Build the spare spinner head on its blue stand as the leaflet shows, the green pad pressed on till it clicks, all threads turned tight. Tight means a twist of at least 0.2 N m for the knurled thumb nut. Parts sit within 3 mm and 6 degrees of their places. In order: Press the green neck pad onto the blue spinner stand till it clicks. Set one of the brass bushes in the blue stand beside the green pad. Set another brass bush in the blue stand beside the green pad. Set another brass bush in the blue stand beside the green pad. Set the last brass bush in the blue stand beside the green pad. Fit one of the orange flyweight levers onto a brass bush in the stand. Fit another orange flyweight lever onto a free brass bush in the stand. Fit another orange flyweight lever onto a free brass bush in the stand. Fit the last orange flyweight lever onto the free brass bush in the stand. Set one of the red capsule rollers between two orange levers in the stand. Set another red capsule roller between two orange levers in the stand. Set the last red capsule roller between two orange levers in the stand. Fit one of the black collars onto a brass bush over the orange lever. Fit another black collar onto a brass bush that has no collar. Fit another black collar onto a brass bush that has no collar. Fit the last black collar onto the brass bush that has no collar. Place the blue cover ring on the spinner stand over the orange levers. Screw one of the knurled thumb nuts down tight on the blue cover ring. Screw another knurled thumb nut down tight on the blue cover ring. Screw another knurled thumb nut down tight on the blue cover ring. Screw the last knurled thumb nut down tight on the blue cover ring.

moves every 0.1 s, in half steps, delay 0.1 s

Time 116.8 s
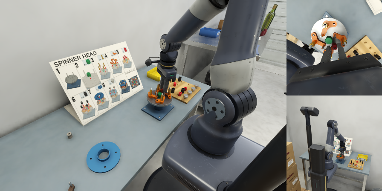C537 R527604396500600500471500596023e554480349

R506452500500502500500
R520436502500510500500
R541434505500516500500
R565476508500518500500
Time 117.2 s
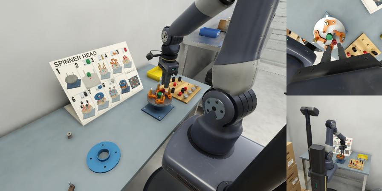C537 R530593397500600500476500597023e560478339

R580526514499520498500
R583554524499520498500
R575564533500520500500
R561570551500520500500
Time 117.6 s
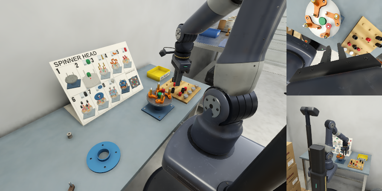C537 R547599400499600500490500599023e561479347

R543566563500520497500
R531562568500518497500
R520552561502514499500
R512544545502510499500
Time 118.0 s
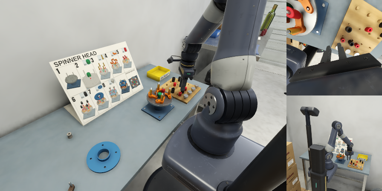C537 R556612413500600499504501600023e560485368

R506532526502508499500
R503518513
hold
hold
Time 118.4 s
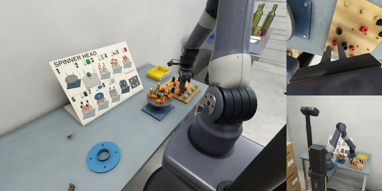C537 R557618418500600500509500600023e560488374

hold
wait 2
R500500497
hold
hold
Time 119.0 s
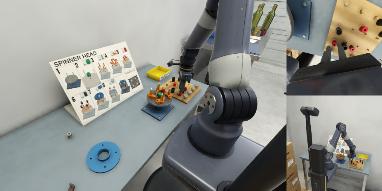C537 R557618418500600500509500600023e560488373

R500498500
hold
R500502500
R500516500
R500530500
R500530500
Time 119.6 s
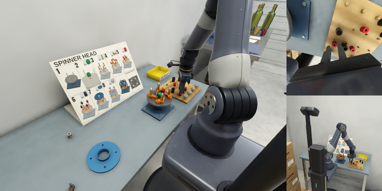C537 R557621418500600500509500600023e560489376

R500522500
R500510500
hold
hold
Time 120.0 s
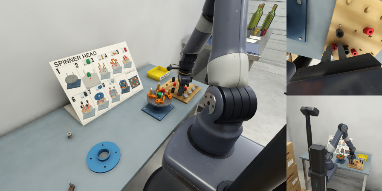C537 R557625418500600500509500600023e560491379

R502500499500500500477
hold
hold
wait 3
R499476498
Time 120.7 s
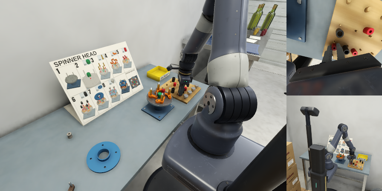C537 R557625418500600500509500600017e560491379

R496448495500498500500
R481424484500492500500
R464418470500486500500
R447422456500482500500
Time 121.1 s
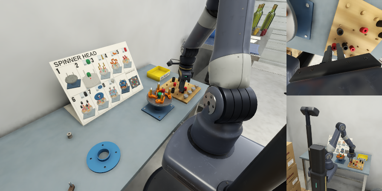C537 R554613416500600500505500600017e559484365

R435434445498480501500
R427446438498482501500
R424454438498482501500
R422458435498482501500
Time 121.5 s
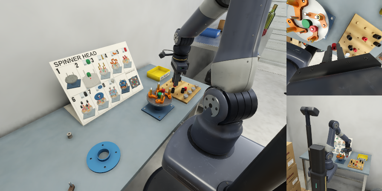C537 R540599404501600500491500600017e558479347

R420460436498482501500
R426472440498482501500
R435490448498486501500
R453510463498490501500
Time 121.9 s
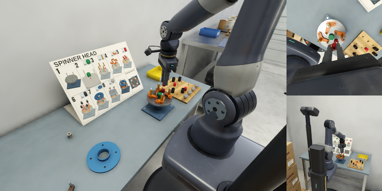C537 R523592391501600500478500597017e559478338

R475524479498494501500
R491520492
R496508498
hold
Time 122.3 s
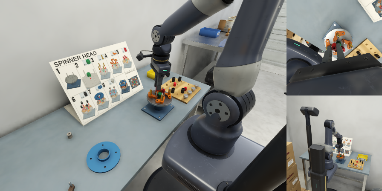C537 R518595387500600500474500597017e557478340

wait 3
R501500502
hold
R501500502
hold
hold
R500502500
R500506500
